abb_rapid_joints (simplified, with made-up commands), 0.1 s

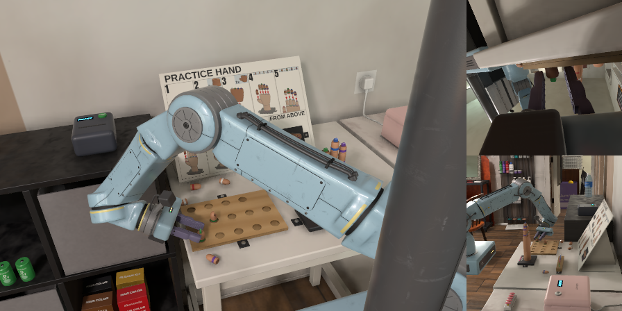R joints -39 66 13 77 -77 134 -55, 420 275 30, -36 -85 -39, 92 -39 1, 27. Torso joints 471. Base. Camera -216 359 608, 83 -23 -51, -28 -96 -3
MoveAbsJ [-38.7,66.1,12.5,77.0,-76.7,134.0,-55.0], v10, fine, tool0;
g_MoveTo 26.9;
Set_torso [471.3];
Set_base [0.0,0.0,0.0];

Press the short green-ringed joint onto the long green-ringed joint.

MoveAbsJ [-38.5,64.7,13.1,77.1,-75.7,132.8,-51.7], v60, fine, tool0;
Set_base [0.0,-0.1,0.0];
